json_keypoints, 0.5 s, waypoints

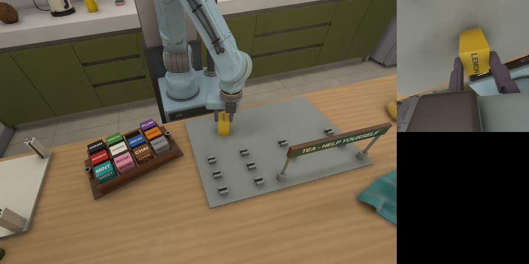R 418 104 75, -1 0 -100, -32 -95 1, 37. Base. Camera 899 -95 555, -68 13 -72, 24 97 -6
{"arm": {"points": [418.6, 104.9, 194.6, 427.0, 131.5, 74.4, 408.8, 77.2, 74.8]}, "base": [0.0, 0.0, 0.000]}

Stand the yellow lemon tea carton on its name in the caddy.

{"arm": {"points": [418.5, 103.5, 212.0, 426.3, 128.6, 91.8, 409.2, 77.3, 92.2]}}
